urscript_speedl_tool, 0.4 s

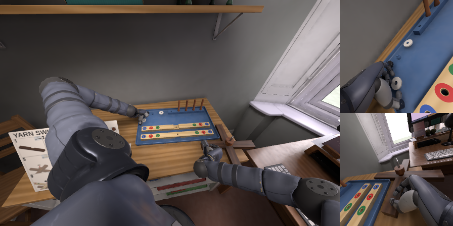R 239 606 354, -1 60 80, 100 -1 3, 1, tips 19 34 124, 17 56 124, 6 44 73, -10 41 65, -21 39 58. L -198 639 584, 0 100 0, -26 0 -97, 29, tips 16 -16 107, 16 -77 107, 6 -43 75, -10 -40 66, -22 -39 59. Base. Head 46 44. Camera 640, 0 69 72, 100 0 0

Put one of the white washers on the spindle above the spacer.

speedl(in_tool([0.000, 0.000, 0.000, 0.00, 0.00, 0.00]), a=5) # right
rq_move(240) # right
set_thumb([0.000, 0.000, 0.000]) # right
set_index([0.000, 0.000, 0.000]) # right
set_middle([0.000, 0.000, 0.000]) # right
set_ring([0.000, 0.000, 0.000]) # right
set_little([0.000, 0.000, 0.000]) # right
speedl(in_tool([0.000, 0.000, 0.000, 0.00, 0.00, 0.00]), a=5) # left
rq_move(204) # left
set_thumb([0.001, -0.015, -0.004]) # left
set_index([0.002, 0.021, -0.001]) # left
set_middle([0.000, 0.000, 0.000]) # left
set_ring([0.000, 0.000, 0.000]) # left
set_little([0.000, 0.000, 0.000]) # left
set_base([0.000, 0.000, 0.000])
set_head([0.00, 0.00])
